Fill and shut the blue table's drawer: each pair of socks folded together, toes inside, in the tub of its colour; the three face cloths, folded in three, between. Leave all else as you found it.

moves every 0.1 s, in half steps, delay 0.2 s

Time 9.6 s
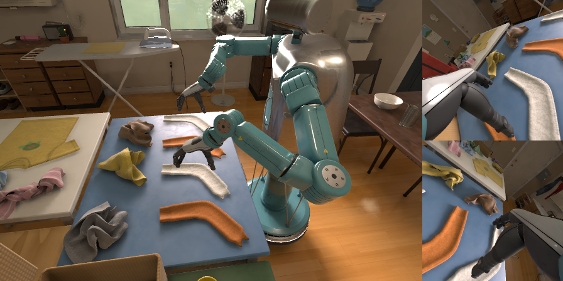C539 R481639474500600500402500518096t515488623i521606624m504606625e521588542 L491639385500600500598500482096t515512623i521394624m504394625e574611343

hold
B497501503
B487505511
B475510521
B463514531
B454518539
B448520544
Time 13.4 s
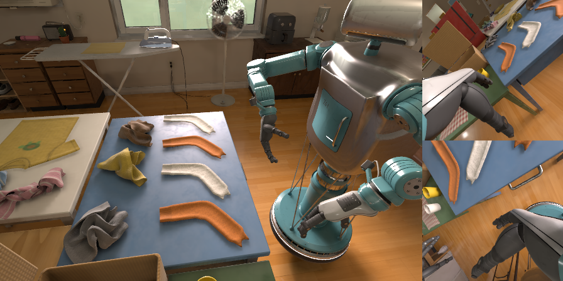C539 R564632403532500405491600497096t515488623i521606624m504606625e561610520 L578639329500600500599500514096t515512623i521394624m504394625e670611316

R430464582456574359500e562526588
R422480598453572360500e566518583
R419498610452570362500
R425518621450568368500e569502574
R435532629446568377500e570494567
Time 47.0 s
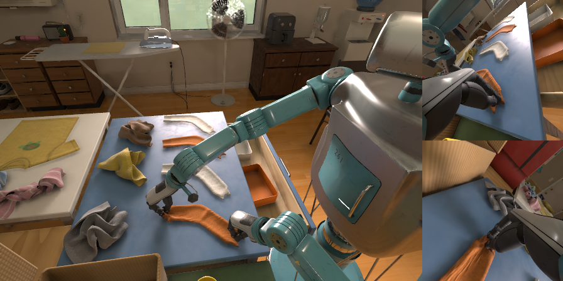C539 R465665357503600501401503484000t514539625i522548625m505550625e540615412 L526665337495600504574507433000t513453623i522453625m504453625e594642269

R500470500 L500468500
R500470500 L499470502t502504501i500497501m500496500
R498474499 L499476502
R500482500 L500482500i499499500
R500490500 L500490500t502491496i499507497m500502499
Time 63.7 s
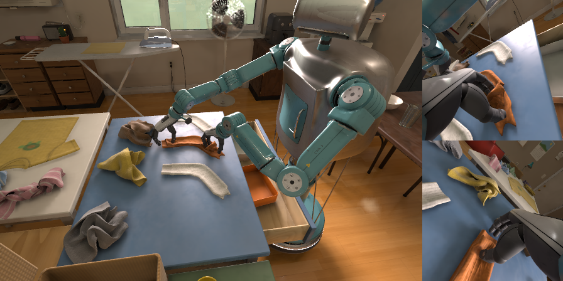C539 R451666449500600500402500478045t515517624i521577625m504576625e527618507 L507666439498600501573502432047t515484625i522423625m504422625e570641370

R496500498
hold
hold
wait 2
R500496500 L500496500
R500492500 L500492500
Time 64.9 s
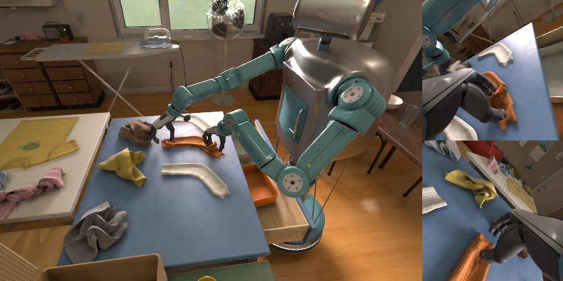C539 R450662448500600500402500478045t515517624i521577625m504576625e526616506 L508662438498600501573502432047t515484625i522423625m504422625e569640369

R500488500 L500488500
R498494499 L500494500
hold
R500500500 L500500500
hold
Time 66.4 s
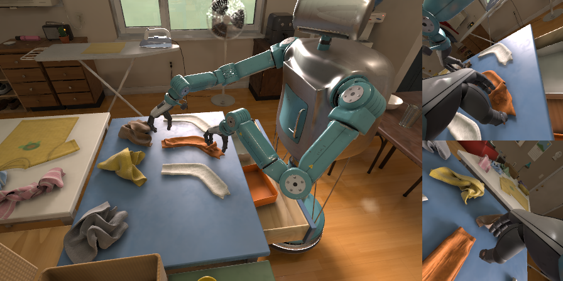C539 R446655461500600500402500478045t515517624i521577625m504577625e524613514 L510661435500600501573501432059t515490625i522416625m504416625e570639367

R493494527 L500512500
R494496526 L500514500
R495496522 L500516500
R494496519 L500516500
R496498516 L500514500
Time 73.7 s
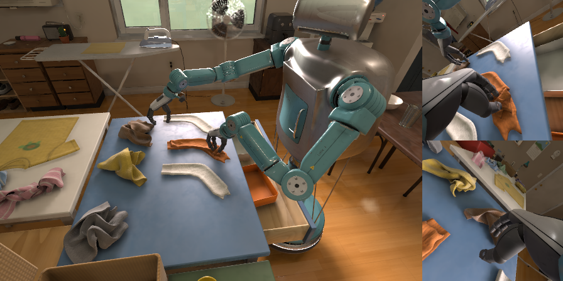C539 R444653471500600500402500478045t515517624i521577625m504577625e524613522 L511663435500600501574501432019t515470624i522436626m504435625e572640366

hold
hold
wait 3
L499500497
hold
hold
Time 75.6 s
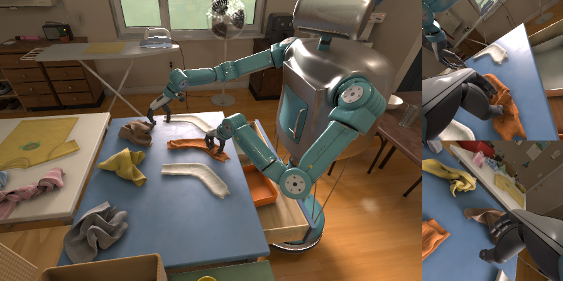C539 R444653471500600500402500478045t515517624i521577625m504577625e524613522 L509666437499600501568502426028t515475624i521431626m504431625e571640367

hold
L500504500
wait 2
L501504498t500507501i500493500m500493501
Lt500514500i500486499m500485500
L504504495t500522500i501479499m500478499
L507504494t500523499i501479499m500479499
L507504494t500519499m500485499
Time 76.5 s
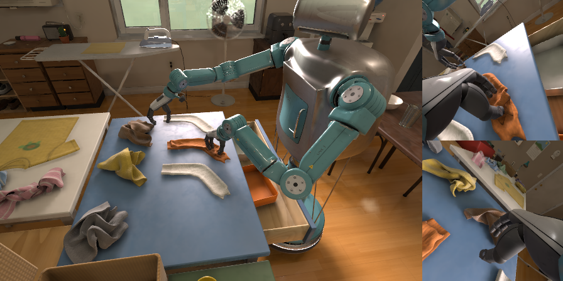C539 R444653471500600500402500478045t515517624i521577625m504577625e524613522 L509667437498600501568502426039t515479624i521425625m504425625e571640367

L505504493t500512498i500498500m500492499
L505502493t500493500i499507501m500501500
L505500493t501474500i499517501m500510501
L505500493t502461496i499524499m500516500
L507502494t500501500i500501500m500503501
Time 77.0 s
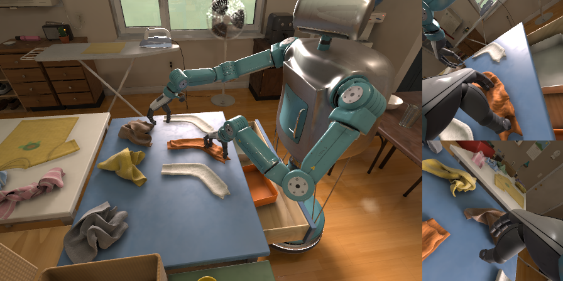C539 R444653471500600500402500478045t515517624i521577625m504577625e524613522 L510667435498600501568502426080t515501623i521408625m504405624e573640365

L506502496t500499500i500505499m500504500
L504502495t500490498i500512498m500508499
L503502497t501481497i500515498m500510499
L503502497t500491499i500507500m500505500
Lt500500501i500502501m500503501
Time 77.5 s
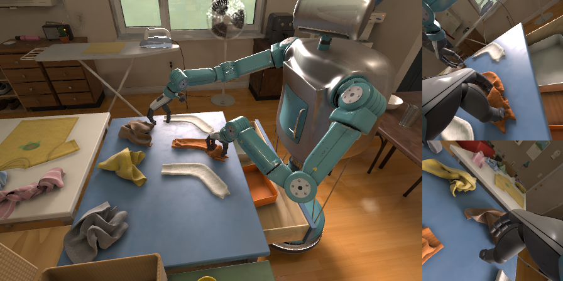C539 R444653471500600500402500478045t515517624i521577625m504577625e524613522 L511667434498600501568502426039t516477623i521426624m504419624e574641364

Lt499504502
Lt499504501
Lm500502500
hold
Lt500502500i500499500
Lt500502501
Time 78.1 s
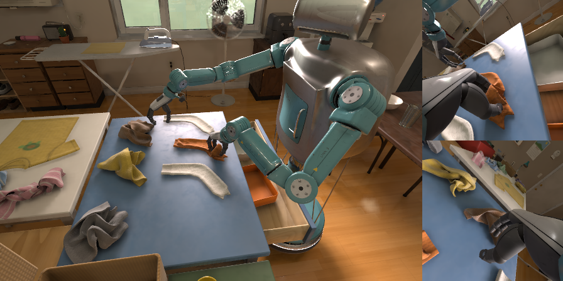C539 R444653471500600500402500478045t515517624i521577625m504577625e524613522 L512667433498600501568502426026t515471623i521434625m504426625e574641364

hold
hold
Lt500501500
Li500499501
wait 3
L500498500
L500494500
L500486500502500501500
L500480500505500504500
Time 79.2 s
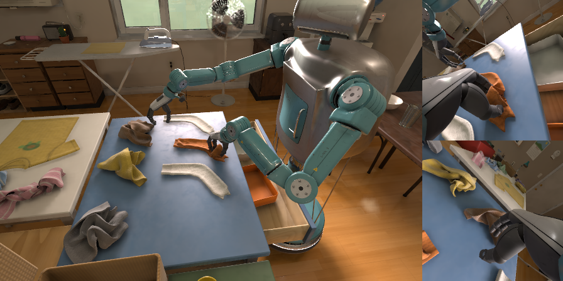C539 R444653471500600500402500478045t515517624i521577625m504577625e524613522 L512666433499600501568502426029t515474624i521433625m504427625e574640364

L500478500510500508500
L500480500514500512500t500507501i500492500m500498501
L498482499519500516500t500513501i500487500m500493501
L497484501518500518500t500517500i500483500m500488500
L497486501518500518500t500513500i500488500m500489500
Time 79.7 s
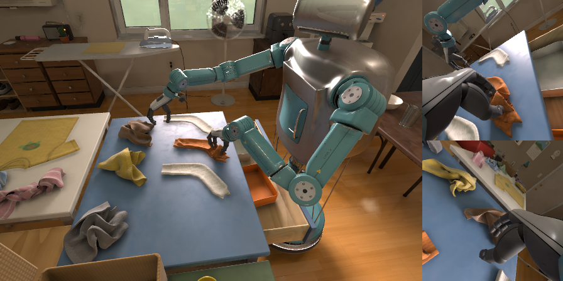C539 R444653471500600500402500478045t515517624i521577625m504577625e524613522 L512661434492599510567513427035t515477625i521428626m504426625e576641362

L497488503519500516500
L497492503514500512500
L498496504508500507500
hold
hold
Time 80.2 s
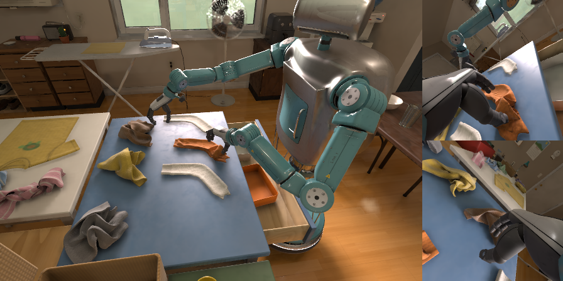C539 R444653471500600500402500478045t515517624i521577625m504577625e524613522 L510658435478594524564533430064t515493625i521414626m504413625e584643358

hold
L497502503
L493502506
L488504513500498500500
L487506516500496500500
L488508514500496500500
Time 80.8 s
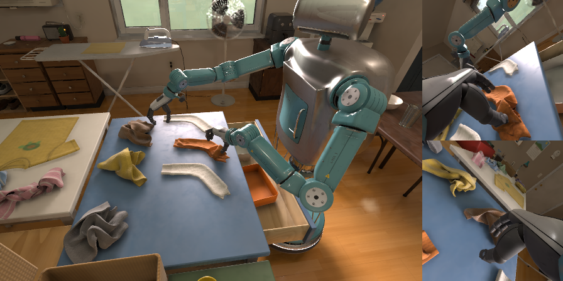C539 R444653471500600500402500478045t515517624i521577625m504577625e524613522 L509658436477594525564534431064t515493625i521414626m504413625e584644359

L492510510500496500500
L496512505
L499512502
L500514500
L500516500
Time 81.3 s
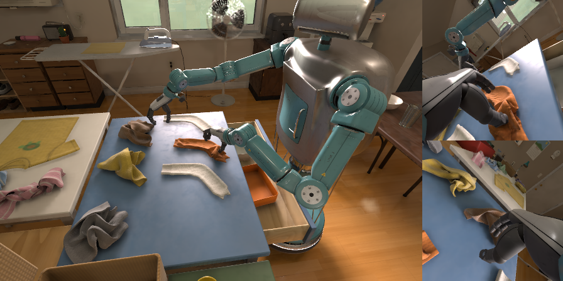C539 R444653471500600500402500478045t515517624i521577625m504577625e524613522 L507661439477594524566534433064t515493625i521414626m504413625e583645363

L500514500
L500510500
hold
hold
Lt501502500
Lt501502499
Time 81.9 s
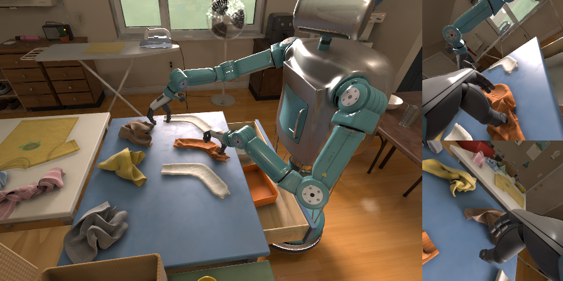C539 R444653471500600500402500478045t515517624i521577625m504577625e524613522 L507663439477594524566533433063t515492625i521414626m504413625e584646363

hold
L503508497
L507506494t501502500
L511506489
L517504485
L521504480t501504501
L521502480
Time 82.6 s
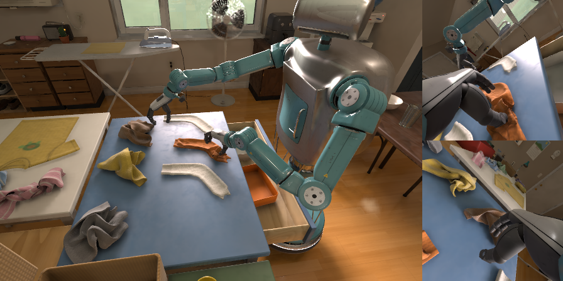C539 R444653471500600500402500478045t515517624i521577625m504577625e524613522 L509664437477594524566533433063t515491624i521414626m504413625e585646362

L519504480
L519504480t500505500
L521504480
L520504482
L515504484
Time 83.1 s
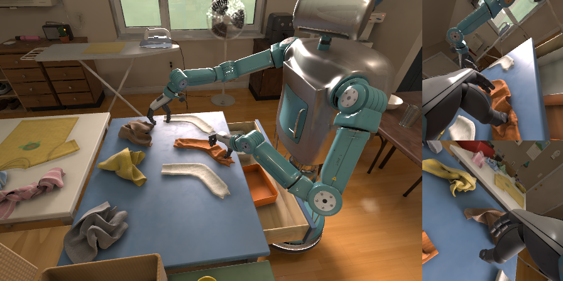C539 R444653471500600500402500478045t515517624i521577625m504577625e524613522 L514663432477594524566534433063t516492625i521414626m504413625e590645357

L510504491
L504506495t499505500
hold
L501504498t499505499
hold
L501504498t500502500i500502500m500503500
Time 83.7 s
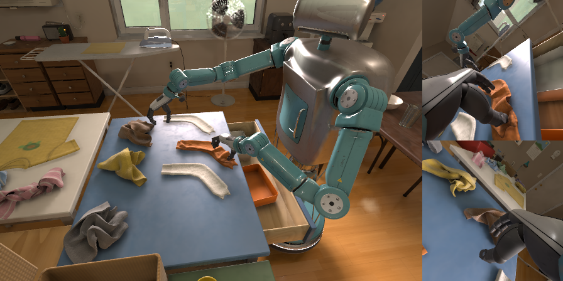C539 R444653471500600500402500478045t515517624i521577625m504577625e524613522 L516663430477594524566534433064t515492625i521414626m504413625e594644353

L501500498t500493500i500507500m500508500
L501496498t500488500i500511500m500512500
L500488500t500489500i500511500m500512500
L500482500498500499500t500489500i500511500m500511500
L502484501493500495500t500491500i500506500m500505500
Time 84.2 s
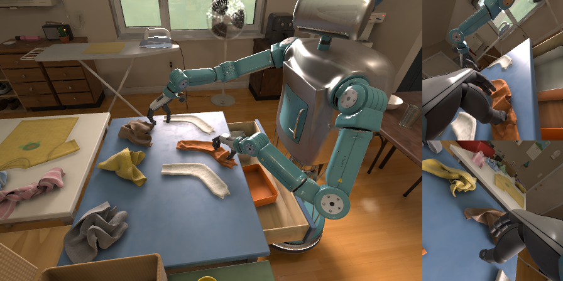C539 R444653471500600500402500478045t515517624i521577625m504577625e524613522 L517663429477594524566533433047t515485624i521422626m504423625e594644353

L503490497490500492500t500498499i500503499
L505494493489500489500t501487497i500511497m500506498
L508496490490500487500t500498500i500501500m500501500
L512494487489500489500t500493499i500504499m500503499
L516496483489500489500t499504501i500496501m500498500
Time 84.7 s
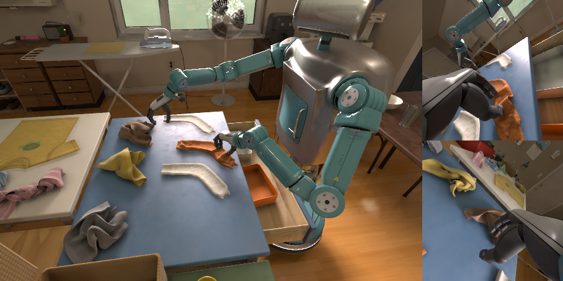C539 R444653471500600500402500478045t515517624i521577625m504577625e524613522 L518660428483597517568524431022t516472623i521436624m504433625e589642353

L519496480489500489500m500499501
L520498478489500489500m500498501
L523498475489500489500
L524500473489500489500
L519500480492500493500
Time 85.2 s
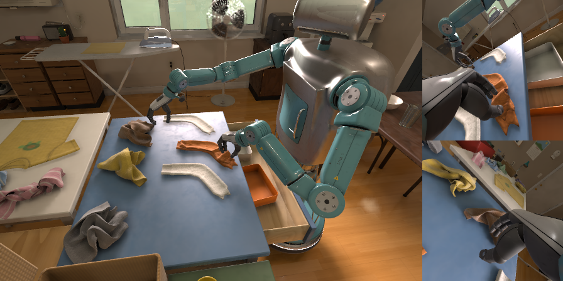C539 R444653471500600500402500478045t515517624i521577625m504577625e524613522 L523659423493599508570511429027t515474624i521432625m504432625e587639351

L512500486495500496500
hold
L503500499
hold
hold
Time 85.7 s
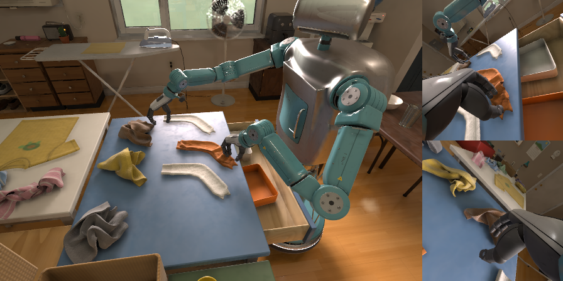C539 R444653471500600500402500478045t515517624i521577625m504577625e524613522 L527659418497600503570504429028t515475624i521432625m504431625e587637348

L497504503500502500500
L491508505500504500500
L487514512498508499500
L483518515498510499500
L485520509500510500500
L494522504500508500500
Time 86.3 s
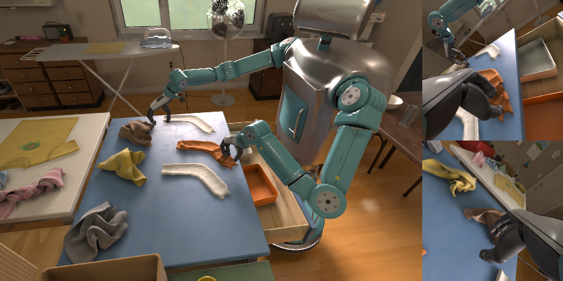C539 R444653471500600500402500478045t515517624i521577625m504577625e524613522 L525661420498600502567503426028t515475624i521432625m504431625e586637349

L499520502
L499518502
L500514500
L500510500
hold
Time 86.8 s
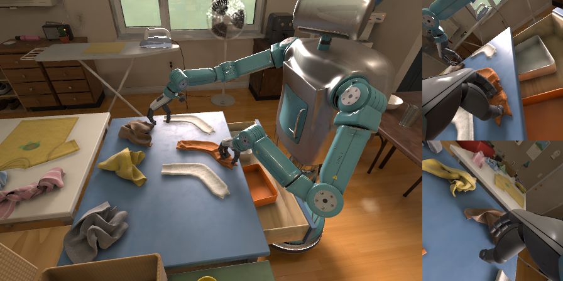C539 R444653471500600500402500478045t515517624i521577625m504577625e524613522 L523666421498600502564503423028t515475624i521432625m504431625e585638351

hold
L501502498501500498500i501499500
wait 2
Lt500498500i500501500m500503500
Lt500496500i500503500m500505500
hold
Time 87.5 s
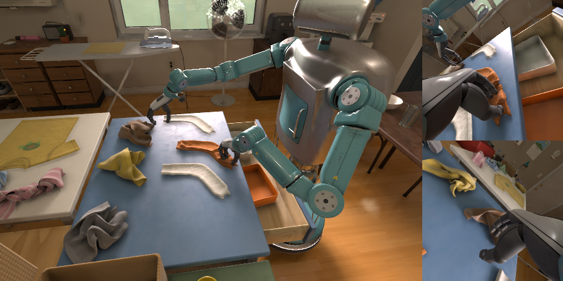C539 R444653471500600500402500478045t515517624i521577625m504577625e524613522 L523667421498600503564503423028t515475624i522432625m504431625e586639350

Lt500497500i500504500m500505500
Lt500497500m500505500
Lt500497500i500504500m500505500
Lt500497500i500504500m500505500
Lt500497500m500505500
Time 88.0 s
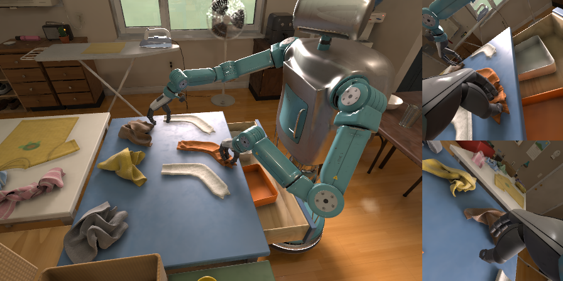C539 R444653471500600500402500478045t515517624i521577625m504577625e524613522 L523667421498600503564503423017t515470624i521437625m504439625e586639350

Lt500497500i500504500m500505500
Lt500497500m500505500
Lt500497500i500504500m500505500
Lt500496500i500504500m500505500
Lt500496500i500504500m500505500
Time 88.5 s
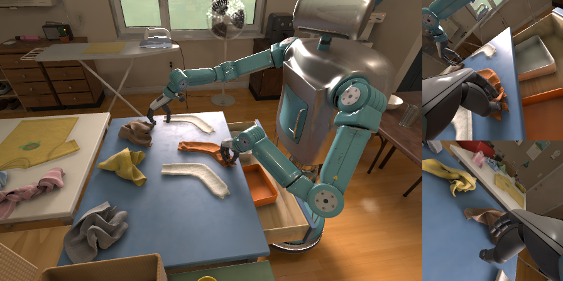C539 R444653471500600500402500478045t515517624i521577625m504577625e524613522 L523667421498600503564503423006t515466624i521443625m504446625e586639350

Lt500496500i500504500m500505500
L500504500t500495500i500504500m500505500
Lt500494500i500504500
Lt500493499i500505499m500501499
Lt500498499i500506499
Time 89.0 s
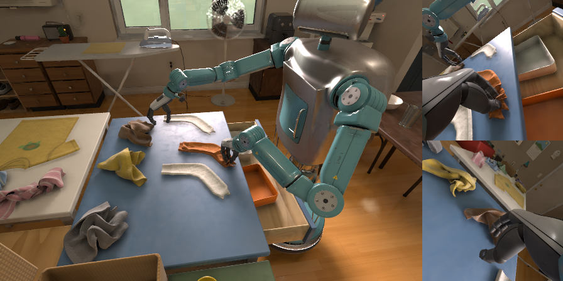C539 R444653471500600500402500478045t515517624i521577625m504577625e524613522 L523667421498600503564503423000t515463625i521448626m504451626e586638351

Lt501482494i498510496m500507497
Lt503467485i497519491m501512494
L501504498t506457476i497525485m502515491
Li497526485
Lm502513492
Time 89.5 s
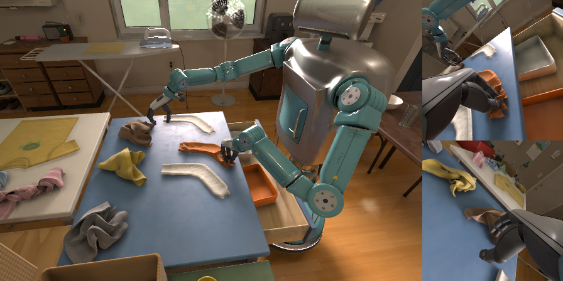C539 R444653471500600500402500478045t515517624i521577625m504577625e524613522 L523667421498600503564503423000t515462625i521449626m503453625e586639351

hold
Lt505459477
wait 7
L500500500
L499494502
L497486503
L495478507
L493474508
L492476510
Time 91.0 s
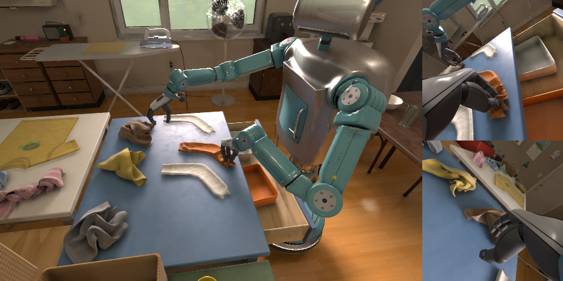C539 R444653471500600500402500478045t515517624i521577625m504577625e524613522 L523665422498600503564503423000t515461625i522449626m504453625e585638351

L489476511
L488478513
L488480514
L488482514
L489486511
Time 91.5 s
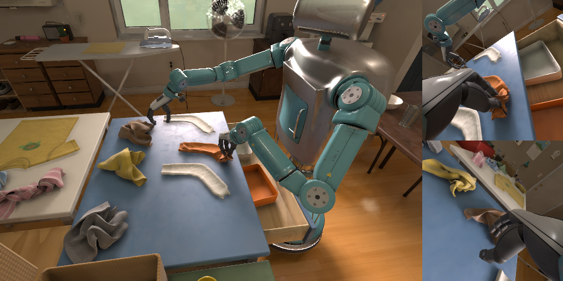C539 R444653471500600500402500478045t515517624i521577625m504577625e524613522 L520659424498600503564503423000t515461625i522449626m504453625e579637353

L493494508
hold
hold
hold
hold
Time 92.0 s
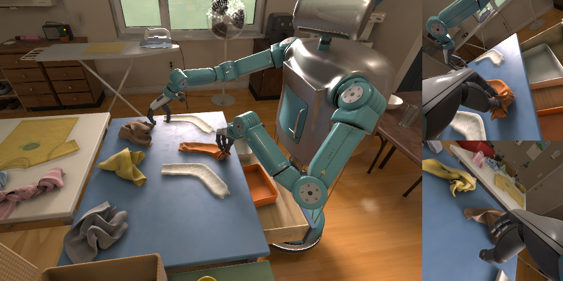C539 R444653471500600500402500478045t515517624i521577625m504577625e524613522 L518656427499600503564503423000t515461625i522449626m504453625e576636356

hold
hold
hold
hold
hold
hold
hold
L500498500
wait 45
L496500505500498500500
L488500508500494500500
L478498517498488499500
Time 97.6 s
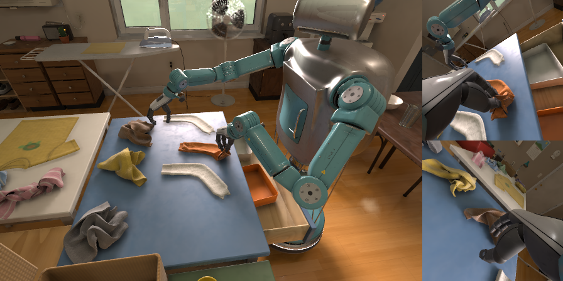C539 R444653471500600500402500478045t515517624i521577625m504577625e524613522 L518656427498600503564503423000t515461625i522449626m504453625e576636356

L469498524496482498500
L466498525496480498500
L466500525499480497500
L469504524499482497500
L469506524500482500500
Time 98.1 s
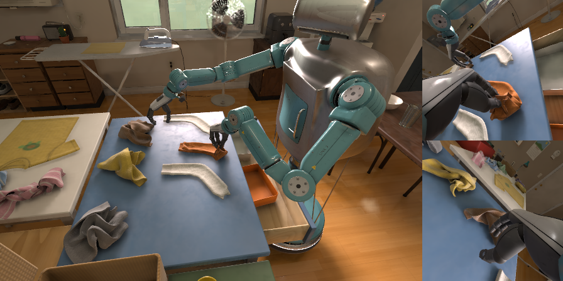C539 R444653471500600500402500478045t515517624i521577625m504577625e524613522 L511656432500600500574501432000t515461625i522449626m504453625e570637362

L469512522499482502500
L472518521499484502500
L481520516500490500500
L485520509500494500500
L489524506
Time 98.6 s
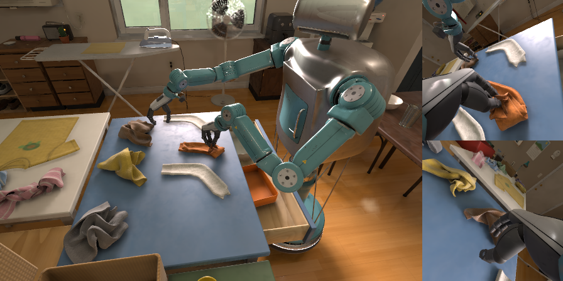C539 R444653471500600500402500478045t515517624i521577625m504577625e524613522 L503659438500600500583500444000t515461625i522449626m504453625e565638371

L494524504
L497518503
L499512502
hold
L500502500
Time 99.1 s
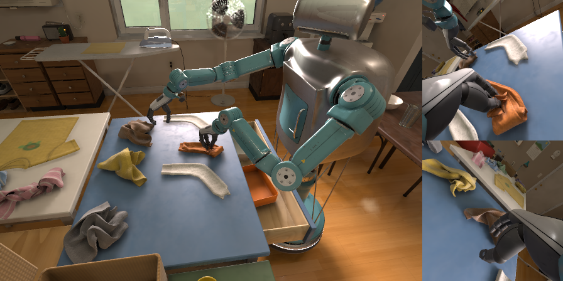C539 R444653471500600500402500478045t515517624i521577625m504577625e524613522 L501664439500600500584500446000t515461625i522449626m504453625e566639374

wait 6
Lt504464481i497522488m501510493
L497502501t502483492i498507496m500497498
L495502502t500505498i499488500m500483501
L494500504t500512500i500485500m500485500
L494500504t500515501i500486500m500483501
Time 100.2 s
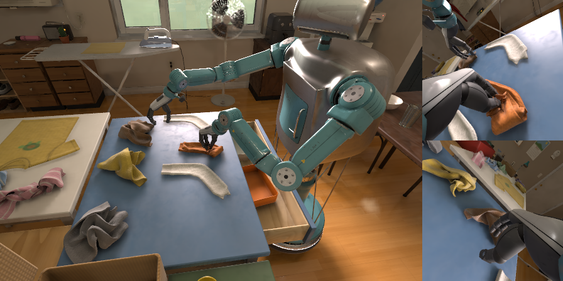C539 R444653471500600500402500478045t515517624i521577625m504577625e524613522 L501665439500600500584500446000t515460624i521447625m504450624e566639374

L494500504t500514501i500493500m500493500
L494500504t500510500i500499500
L495500502
L497500503t500503500m500501500
Lt500501500
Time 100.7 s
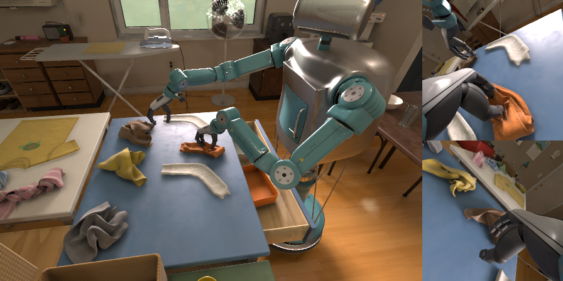C539 R444653471500600500402500478045t515517624i521577625m504577625e524613522 L499664441500600500584500446029t515477624i521433625m504433625e565639375

Lt500499501
Lt500498501
Lt500497501
Lt500496500
hold
Lt500497499
Lt500497499
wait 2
Lt500499500
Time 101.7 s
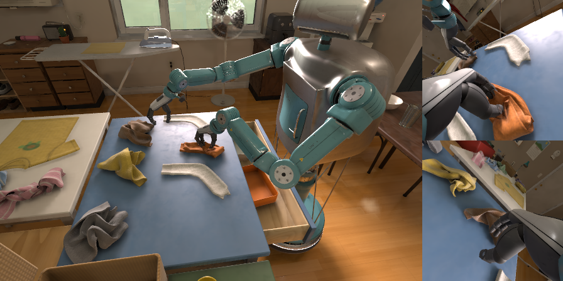C539 R444653471500600500402500478045t515517624i521577625m504577625e524613522 L499664441500600500584500446023t515472624i521433625m504434625e564639376

L498498499t500504500i500496500m500496500
L498494499t500505500
L500484500t500505500
L499472502
L497468503t500501500
L497470503500498500500
L490474503500494500500
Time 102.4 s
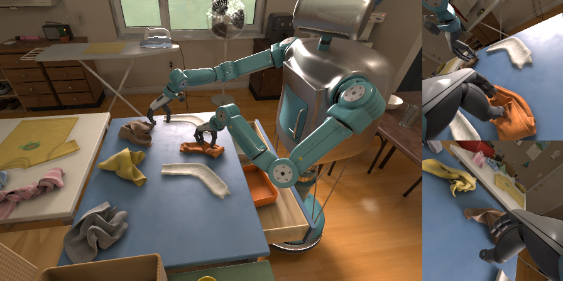C539 R444653471500600500402500478045t515517624i521577625m504577625e524613522 L499660441500600500584500446032t515477624i521429625m504430625e563637376

L477478504500484500500
L464484505500474500500t500499500
L450488506500470500500
L444492505500470500500
L446498506500472500500
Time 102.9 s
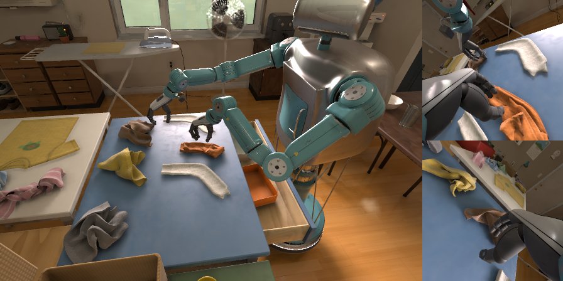C539 R444653471500600500402500478045t515517624i521577625m504577625e524613522 L493654442500600500591500458032t515477624i521429625m504430625e559635380

L450504506499472502500
L453508505499472502500
L457510504499474502500
L469510502499482502500e487486516
L482506501500490500500e490488504
